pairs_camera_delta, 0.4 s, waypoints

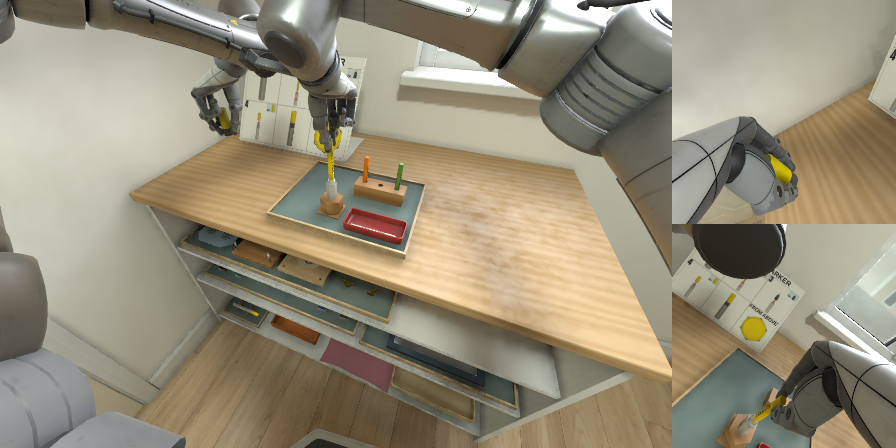R -10 -165 512, 2 69 73, 39 -67 63, 1, tips 16 37 134, 17 60 136, 7 47 72, -11 45 64. L -267 -236 631, 0 74 67, 98 15 -16, 13, tips 16 -35 134, 26 -64 135, 7 -64 135, -11 -47 60. Base. Camera 416, 0 -74 -68

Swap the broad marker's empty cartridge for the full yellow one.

R: position x=+3 y=-4 z=+4 rotation rx=-3.0 ry=-1.0 rz=+1.0 grip=-1 thumb thumb_x=+1 thumb_y=+6 thumb_z=-2 index index_x=+1 index_y=-6 index_z=-2 middle middle_x=+0 middle_y=+1 middle_z=-1 ring ring_x=+0 ring_y=+0 ring_z=+0 | L: position x=+0 y=+0 z=+0 grip=-13 thumb thumb_x=-6 thumb_y=-16 thumb_z=-5 index index_x=-2 index_y=+10 index_z=-3 middle middle_x=+0 middle_y=+5 middle_z=-2 ring ring_x=+0 ring_y=+0 ring_z=+0 | base forward=+0 left=+0 turn_left=+0.0
